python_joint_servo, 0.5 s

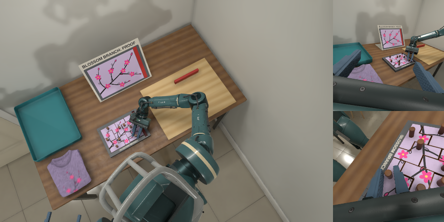R joints 56 45 -87 81 -54 64 -101, 393 -128 39, -33 71 -63, 90 43 0, 22. L joints -32 14 61 131 -59 84 -67, 261 326 287, 67 -74 -8, -74 -66 -11, 110. Torso joints 414. Base. Camera 37 -42 1349, 25 -23 -94, -67 -74 0
right.servo_j([0.979, 0.786, -1.527, 1.413, -0.948, 1.113, -1.769])
right.gripper.move(0.022)
left.servo_j([-0.559, 0.249, 1.059, 2.287, -1.023, 1.466, -1.165])
left.gripper.move(0.110)
torso.move(0.414)
base.move(0.000, 0.000, 0.000)

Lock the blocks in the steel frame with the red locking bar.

right.servo_j([1.018, 0.828, -1.515, 1.491, -0.949, 1.121, -1.701])
